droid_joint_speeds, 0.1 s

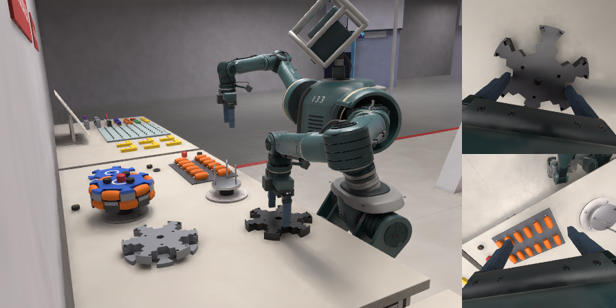R joints 4 117 8 123 120 -85 32, 322 -357 213, 0 0 -100, 0 100 0, 110. L joints 94 56 -106 141 -98 76 -93, 282 168 35, 0 -7 -100, -3 100 -7, 110. Torso joints 359. Base. Camera 588 1137 480, -17 -95 -26, -98 19 -4

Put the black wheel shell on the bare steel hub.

[0.00, 0.00, -0.01, 0.00, 0.00, 0.00, 0.00, 0.00, -0.02, -0.09, -0.04, -0.01, -0.09, 0.05, 0.01, 0.00, 0.000, 0.000, 0.000, 0.00]
